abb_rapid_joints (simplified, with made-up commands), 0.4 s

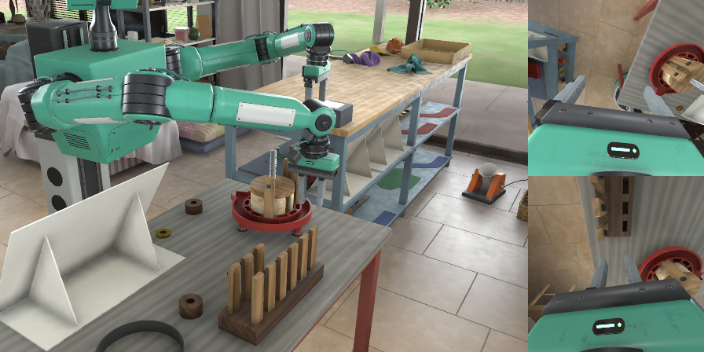R joints 105 13 -115 64 -67 78 134, 729 -81 200, 0 0 -100, -100 -2 0, 32. L joints 97 62 -79 102 97 -106 41, 559 377 304, 0 -1 -100, 0 -100 1, 110. Torso joints 581. Base. Camera 1111 -1149 768, -39 82 -41, 90 44 2
T_ROB_R: MoveAbsJ [105.3,13.4,-114.7,63.6,-66.9,78.3,133.7], v10, fine, tool0;
T_ROB_R: g_MoveTo 32.0;
T_ROB_L: MoveAbsJ [96.9,62.2,-78.8,101.8,97.0,-105.6,40.9], v10, fine, tool0;
T_ROB_L: g_MoveTo 110.0;
Set_torso [581.1];
Set_base [0.0,0.0,0.0];

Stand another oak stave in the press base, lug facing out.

T_ROB_R: MoveAbsJ [103.9,15.0,-115.6,58.3,-66.5,79.0,135.6], v150, fine, tool0;
T_ROB_L: MoveAbsJ [96.9,62.3,-78.8,101.8,97.0,-105.6,40.8], v10, fine, tool0;
